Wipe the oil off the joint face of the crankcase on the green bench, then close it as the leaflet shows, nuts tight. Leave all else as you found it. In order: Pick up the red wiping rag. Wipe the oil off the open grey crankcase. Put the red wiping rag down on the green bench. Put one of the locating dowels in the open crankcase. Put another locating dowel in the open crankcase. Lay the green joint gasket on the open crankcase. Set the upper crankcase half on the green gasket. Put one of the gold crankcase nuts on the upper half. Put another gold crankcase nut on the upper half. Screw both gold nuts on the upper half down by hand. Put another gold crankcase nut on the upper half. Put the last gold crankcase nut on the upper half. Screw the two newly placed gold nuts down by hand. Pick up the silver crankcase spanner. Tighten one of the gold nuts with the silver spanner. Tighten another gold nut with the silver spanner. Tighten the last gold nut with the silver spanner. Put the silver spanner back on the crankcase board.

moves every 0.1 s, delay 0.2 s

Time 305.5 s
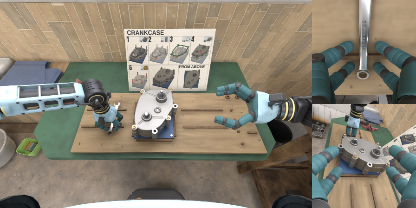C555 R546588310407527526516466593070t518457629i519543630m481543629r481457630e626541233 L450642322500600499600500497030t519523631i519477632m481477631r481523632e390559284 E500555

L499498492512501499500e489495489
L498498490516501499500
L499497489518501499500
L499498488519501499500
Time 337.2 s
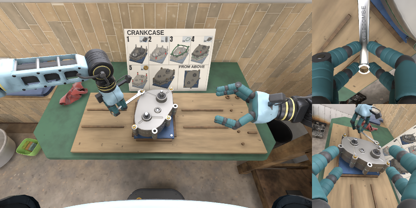C555 R546588310407527526516466593070t518457629i519543630m481543629r481457630e626541233 L460621329500600500570500429006t519511630i519489630m481486630r481514631e396550290 E500555

L503500502
L498499504500503499500
L493499507500509499500e499498500
L488499512501515500500e498496498
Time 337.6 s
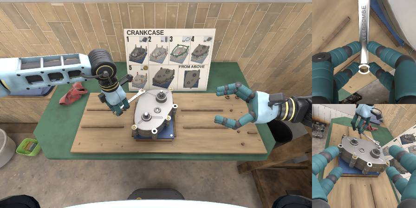C555 R546588310407527526516466593070t518457629i519543630m481543629r481457630e626541232 L462621330500600500572500431006t519511630i519489630m481486630r481514631e397550291 E500555

L485500516501519500500
L484499519501521500500
L483499522501521500500
L484500522501519500500t499476487i501536475m501535477r501458469
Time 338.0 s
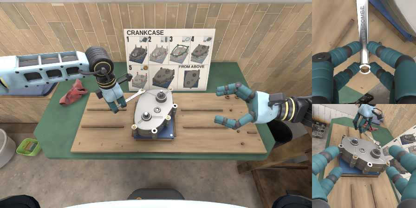C555 R546588311407527526516466593070t518457629i519543630m481543629r481457630e625541233 L458621335500600499557499418006t519511630i519489630m481488630r481516631e396549292 E500555

L487500520501516500500
L492500514501511500500
L495499508
hold
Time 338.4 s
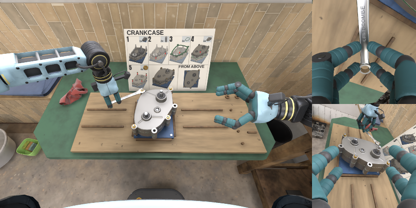C555 R546588311407527526516466593070t518457629i519543630m481543629r481457630e626541233 L454621340500600499541499409006t518511631i519489630m481488630r481516631e397550292 E500555

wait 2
L498500501501499500500
L500500499501496500500
L501500496501493500500
L503499493501492500500
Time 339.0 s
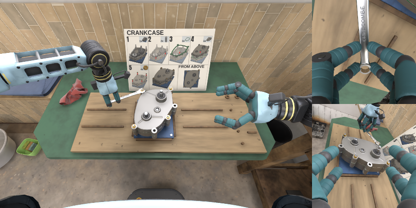C555 R546588311407527526516466593070t518457629i519543630m481543629r481457630e626541233 L454621340500600500540499408006t518511631i519489630m481488630r481516631e397550292 E500555

L503499492501492500500
L503499491500492500500i501535475m501537475r501459468
L500499490
L496499490
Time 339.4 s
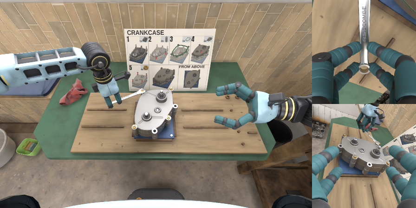C555 R546588310407527526516466593070t518457629i519543630m481543629r481457630e626541232 L455621338500600500548500412006t518511631i519489630m481486631r481514630e397550291 E500555

L492498489r501459469
L490497489
L490492489
L492485491
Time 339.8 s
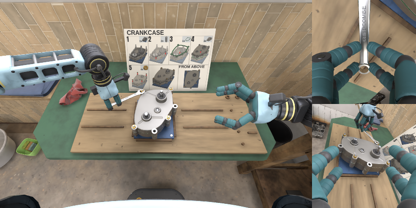C555 R546588310407527526516466593070t518457629i519543630m481543629r481457630e626541232 L454620335500600500551500414006t518511631i519489630m481486631r481514630e394549288 E500555

L495472494
L497462496
L499463498
L499470499
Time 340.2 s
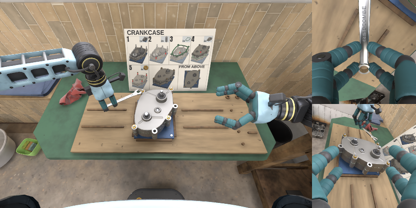C555 R546588310407527526516466593070t518457629i519543630m481543629r481457630e626541232 L452614332500600500551500414006t518511631i519489630m481486631r481514630e391547286 E500555

L499483499
hold
hold
L500499499
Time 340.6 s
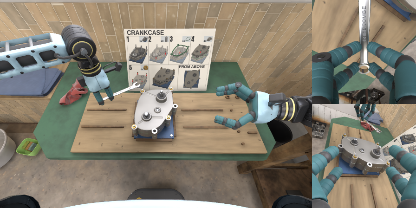C555 R546588310407527526516466593070t518457629i519543630m481543629r481457630e626541232 L452605332500600500551500414006t518511631i519489630m481486631r481514630e391544285 E500555

hold
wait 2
B500500497
B500500488
B500500474
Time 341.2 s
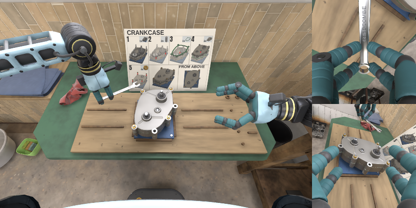C555 R546588310407527526516466593070t518457629i519543630m481543629r481457630e626541233 L452605332500600500551500414006t518511631i519489630m481486631r481514630e391544285 E500555

B500500459
B500500447
B500500437
B500500430
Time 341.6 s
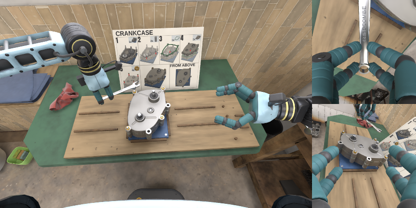C555 R546588310407527526516466593070t518457629i519543630m481543629r481457630e626541232 L452605332500600500551500414006t518511631i519489630m481486631r481514630e391544285 E500555

B500500424
B500500422
B500500423
Lt501475487m500538474r500460470 B500500426
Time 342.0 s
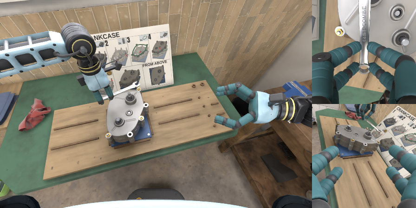C555 R546588310407527526516466593070t518457629i519543630m481543629r481457630e625541236 L452605332500600500551500414006t518511631i519489630m481486631r481514630e389544282 E500555

B500500432
B500500441
B500500453
B500500466
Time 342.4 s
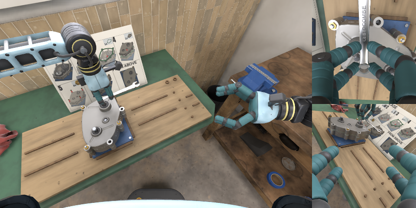C555 R546588310407527526516466593070t518457629i519543630m481543629r481457630e626541232 L452605332500600500551500414006t519511631i519489630m481486631r481514630e391544285 E500555

B500500480
hold
hold
hold
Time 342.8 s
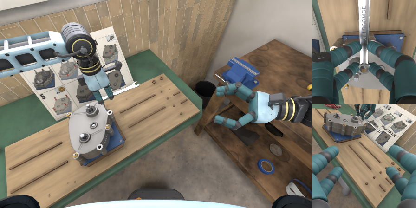C555 R546588310407527526516466593070t518457629i519543630m481543629r481457630e626541232 L452605332500600500551500414006t519511631i519489630m481486631r481514630e391544286 E500555

hold
hold
L500499499500496500500
L499499500500492500500
L499499501500483500500
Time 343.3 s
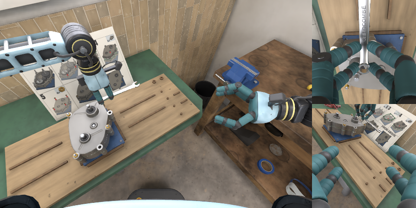C555 R546588310407527526516466593070t518457629i519543630m481543629r481457630e626541232 L452605332500600500551500414006t519511631i519489630m481486631r481514630e391544285 E500555

L498500503500476500500
L498500503500469500500
L498500504501466500500
L498499504501464500500
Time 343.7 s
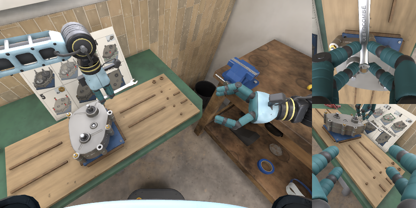C555 R546588310407527526516466593070t518457629i519543630m481543629r481457630e626541232 L451605333500600499568500427006t519511631i519489630m481486631r481514630e392544286 E500555

L499499504501463500500
L499499504500463500500
L498499504500464500500e501497501
L498499504501464500500e503495502
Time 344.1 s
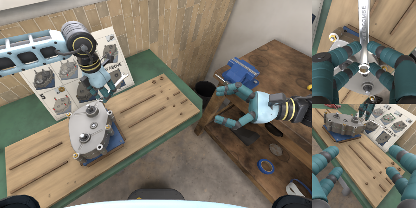C555 R546588310407527526516466593070t518457629i519543630m481543629r481457630e626541232 L451605335500600500592500462006t519511631i519489630m481486631r481514630e392545286 E500555

L498499504501464500500e501498501
L498500504501463500500e502500502
L498499504500463500500e502500502
L498500504500463500500e502500502
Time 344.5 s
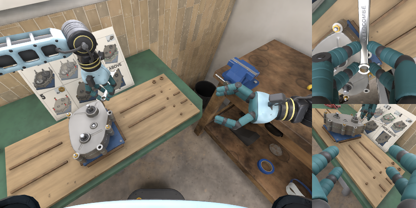C555 R546588310407527526516466593070t518457629i519543630m481543629r481457630e626541232 L451605337500600500600500504006t519511631i519489630m481486631r481514630e393544287 E500555

L498499504500464500500e503498502
L499499504501464500500
L499499504501464500500
L498499504501463500500
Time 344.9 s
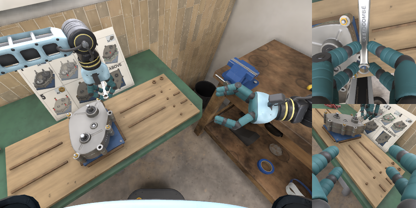C555 R546588310407527526516466593070t518457629i519543630m481543629r481457630e626541232 L450605338500600500589500546006t519511631i519489630m481486631r481514630e393543287 E500555

L498499504500463500500
L498499504500463500500
L498499504500464500500
L498500504500464500500
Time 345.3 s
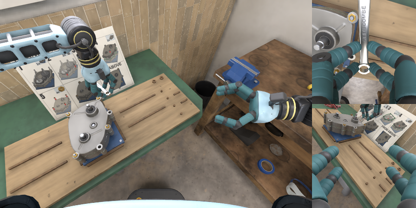C555 R546587310407527526516466593070t518457629i519543630m481543629r481457630e626541232 L450604340500600500556500583006t519511631i519489630m481486631r481514630e394543288 E500555

L498500504500464500500
L498499504500463500500
L498499504500463501500
L498499504500463501500
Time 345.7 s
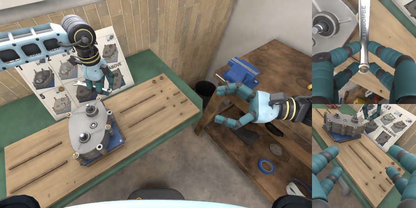C555 R546587310407527526516466593070t518457629i519543630m481543629r481457630e626541232 L449605342500600500522500598006t519511631i519489630m481486631r481514630e395543288 E500555

L498499504500464500500e504495503
L499499504501464500500e503495502
L498499504501464500500
L498500504500463500500
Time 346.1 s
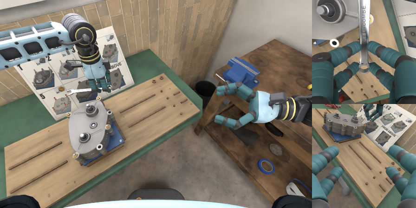C555 R546587310407527526516466593070t518457629i519543630m481543629r481457630e626541232 L449605344500600500478500598006t519511631i519489630m481486631r481514630e395542289 E500555

L498499505500463500500
L498499505500463500500
L498499504500464500500
L498500504500464500500t499475486i500535476m500538473r500460471
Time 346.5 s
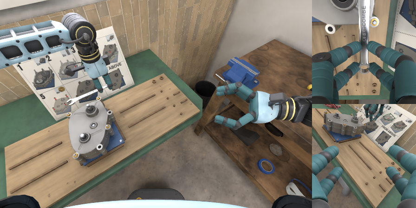C555 R546587310407527526516466593070t518457629i519543630m481543629r481457630e626541232 L448605346500600500439500579006t519511631i519489630m481486631r481514630e396542290 E500555

L499500504500464500500
L498499504500463500500
L498499504500463500500
L498499504500465500500
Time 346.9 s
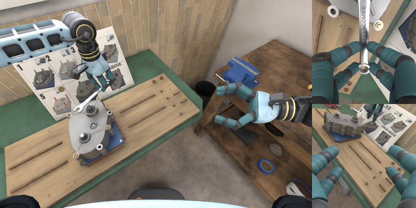C555 R546587310407527526516466593070t518457629i519543630m481543629r481457630e626541232 L448605348500600500411500546006t518511631i519489630m481486631r481514630e397542290 E500555

L498501503500467500500
L499507502500473500500
L499516501500480500500e503504503
L500527500500489500500e504507504
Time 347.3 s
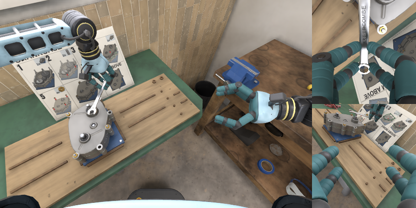C555 R546587310407527526516466593070t518457629i519543630m481543629r481457630e626541232 L447605349500600500400500502006t518511631i519489630m481486631r481514630e398543291 E500555

L500533499
L500531498
L499524497
L499514498
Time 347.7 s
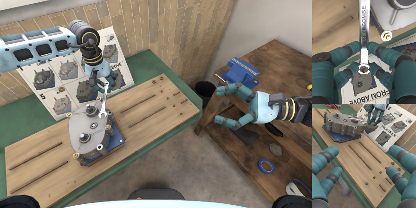C555 R546588310407527526516466593070t518457629i519543630m481543629r481457630e626541232 L448614350500600500400500492006t518511631i519489630m481486631r481514630e399546292 E500555

hold
hold
hold
L501500497
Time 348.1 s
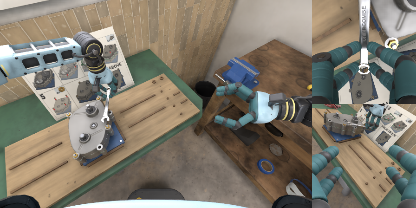C555 R546588310407527526516466593070t518457629i519543630m481543629r481457630e626541232 L447619349500600500400500492006t518511631i519489630m481486631r481514630e399547292 E500555

L502501496
L503502495
L503502495
L503501495
L502501495
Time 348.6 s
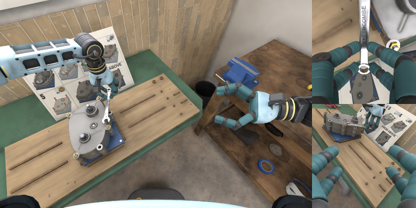C555 R546588310407527526516466593070t518457629i519543630m481543629r481457630e626541232 L448620348500600500400500492006t518511631i519489630m481486631r481514630e399547292 E500555

L502500495
L501500495
hold
L500499497
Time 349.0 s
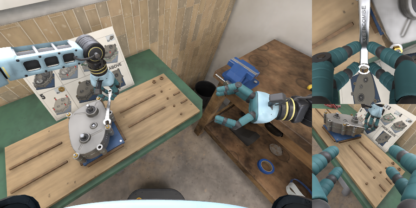C555 R546588310407527526516466593070t518457629i519543630m481543629r481457630e626541232 L449621347500600500400500492006t518511631i519489630m481486631r481514630e399548292 E500555

L500499497
L499499497
L498499497500499500500
L498499497
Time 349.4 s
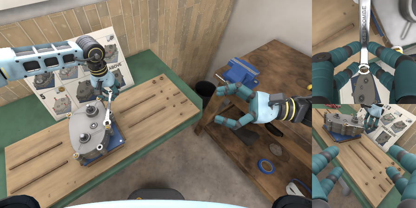C555 R546588310407527526516466593070t518457629i519543630m481543629r481457630e626541232 L450621346500600500400500493006t518511631i519489630m481486631r481514630e398547292 E500555

L497499496500498500500
hold
L496499496500497500500
L496499496500496500500
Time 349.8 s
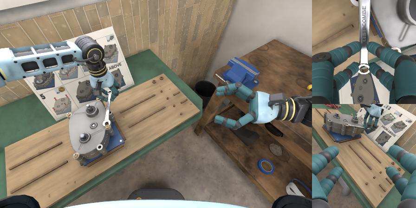C555 R546588310407527526516466593070t518457629i519543630m481543629r481457630e626541232 L449621346500600500400500491006t518511631i519489630m481486631r481514630e397547291 E500555

L496499496
L497499497499497500500
hold
Lt501475486m500539472r500460472
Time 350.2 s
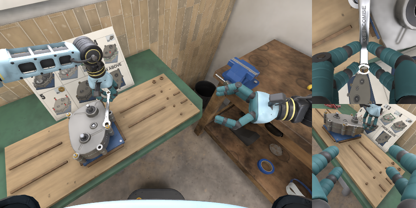C555 R546588310407527526516466593070t518457629i519543630m481543629r481457630e626541232 L448621345500600500401500488006t518511631i519489630m481486631r481514630e396547290 E500555

hold
hold
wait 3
L500499498
hold
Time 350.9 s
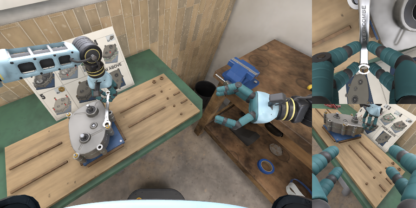C555 R546588310407527526516466593070t518457629i519543630m481543629r481457630e626541232 L447620345500600500401500487006t519511631i519489630m481486631r481514630e397547290 E500555

hold
L499499497500498500500
L498499496500497500500
L498499495500496500500
L499499494
L500499494500498500500
L502499493
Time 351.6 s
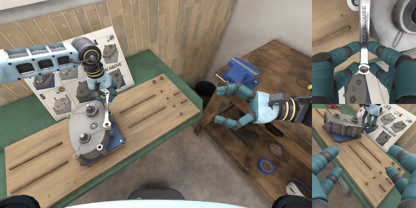C555 R546588310407527526516466593070t518457629i519543630m481543629r481457630e626541232 L447620344500600500401500483006t519511631i519489630m481486631r481514630e396547289 E500555

L507499495500503500500
L511499499500509500500
L518500500499515500500
L523500500499520500500
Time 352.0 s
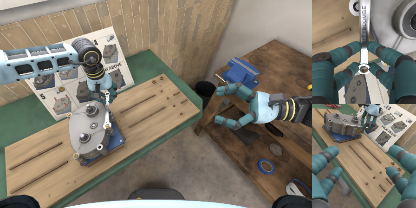C555 R546588310407527526516466593070t518457629i519543630m481543629r481457630e626541232 L449620343500600500401500487006t519511631i519489630m481486631r481514630e396547290 E500555

L526499498500522500500
L527499496500523500500
L527499494500523500500
L527499493500523500500
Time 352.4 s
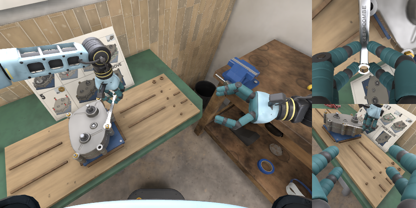C555 R546588310407527526516466593070t518457629i519543630m481543629r481457630e626541232 L457620343500600500401500512006t519511631i519489630m481486631r481514630e401548293 E500555

L526499491500523499500
L525499489500523499500e514497508
L524499487500523500500
L524499486500523500500
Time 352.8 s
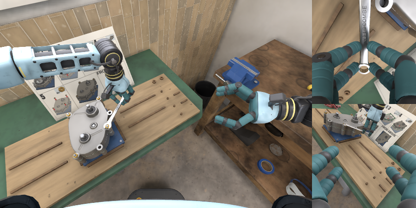C555 R546588310407527526516466593070t518457629i519543630m481543629r481457630e626541232 L466620341500600500408500539006t519511631i519489630m481486631r481514630e406548296 E500555

L523499484500523500500
L522499482499523500500
L521500481499523500500
L519500479499523500500
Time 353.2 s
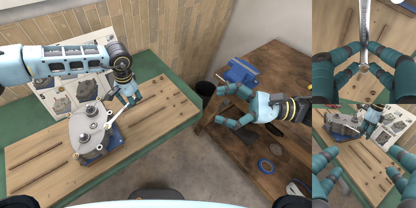C555 R546587310407527526516466593070t518457629i519543630m481543629r481457630e626541232 L474620336500600500422500563006t519511631i519489630m481486631r481514630e410547298 E500555

L518499478500523500500r500461473
L517499476500523500500
L515499475500523500500
L513499475500523499500
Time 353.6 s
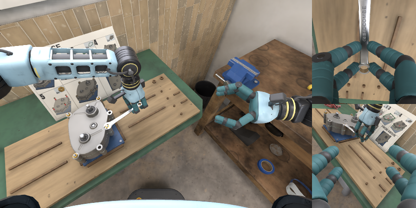C555 R546587310407527526516466593070t518457629i519543630m481543629r481457630e626541232 L480620330499600500442500582006t519511631i519489630m481486631r481514630e412547300 E500555

L512499473499523499500
L510499472499523500500
L509499471499523500500
L507500471500523500500
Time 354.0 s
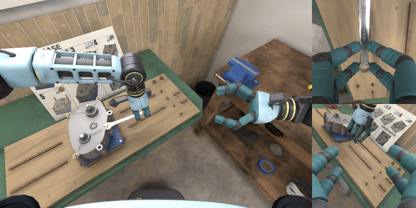C555 R546587310407527526516466593070t518457629i519543630m481543629r481457630e626541232 L484620322500600500467500594006t519511631i519489630m481487631r481514630e413547300 E500555

L505499470500523500500
L503499470500523500500
L501499470499523500500
L499500470499524500500e498496499
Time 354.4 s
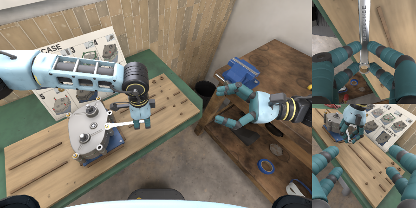C555 R546587310407527526516466593070t518457629i519543630m481543629r481457630e626541232 L486620313500600500494500600006t519511631i519489630m481487631r481515631e413546300 E500555

L497500469499524500500
L495499469500524500500
L492499469499523500500
L491499470499523500500
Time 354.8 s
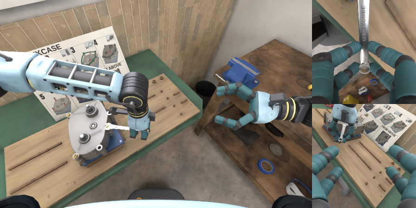C555 R546588310407527526516466593070t518457629i519543630m481543629r481457630e626541231 L486620304500600500522500597006t519511631i519489630m481487630r481515631e412545299 E500555

L490500473499520501500
L491500477499517501500
L493500484
L495499490499505500500
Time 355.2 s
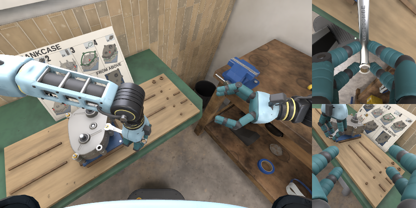C555 R546588310407527526516466593070t518457629i519543630m481543629r481457630e626541231 L483620296500600500545500589006t519511631i519489630m481487630r481515631e409545298 E500555

hold
hold
L498500495
L498500494500501501500
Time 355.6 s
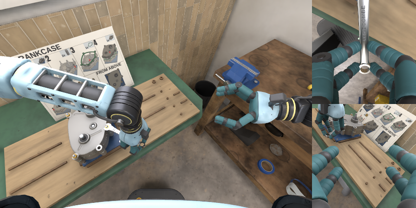C555 R546588310407527526516466593070t518457629i519543630m481543629r481457630e625541231 L483620294501600500549500587006t519511631i519489630m481487630r481515631e408545297 E500555

L496500492500503501500
L494500489500506501500
L492500486500509500500
L490500483499512500500
L488499482499513500500t499474485m500537474r500459472
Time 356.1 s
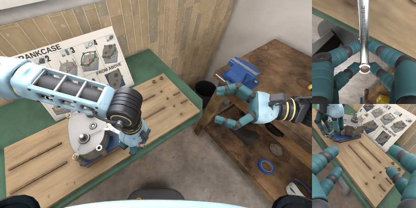C555 R546588310407527526516466593070t518457629i519543630m481543629r481457630e625540231 L482620293500600500553500585006t519511631i519489630m481488630r481515631e408545297 E500555

L487499482499514501500
L487499483500514501500
L487500483500514501500
L487500485500512500500
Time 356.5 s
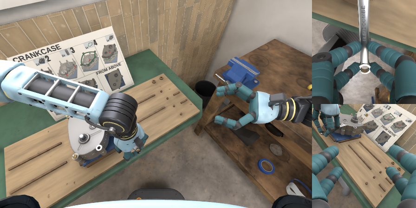C555 R546588310407527526516466593070t518457629i519543630m481543629r481457630e625541231 L479620289500600500565500576006t519511631i519489630m481488630r481515631e405545295 E500555

L488500486499510501500
L491500490499507501500
hold
hold
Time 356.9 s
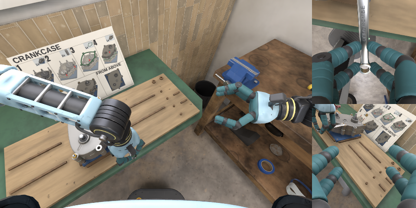C555 R546588310407527526516466593070t518457629i519543630m481543629r481457630e625541231 L476620286501600500575499566006t519511631i519489630m481488630r481516631e402544294 E500555

hold
L498500497500497500500
L500500499500495500500
L503499502500492501500
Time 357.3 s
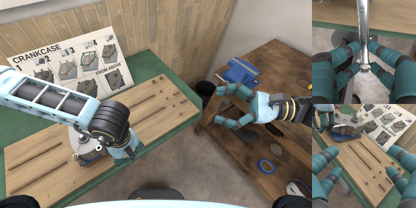C555 R546588310407527526516466593070t518457629i519543630m481543629r481457630e625541231 L476620286500600500576500565006t519511631i519489630m481488630r481516631e402544294 E500555

L505499504499491501500e510497506
L506499505499490501500i500534477r500459471
L506500505500491500500
L507500503
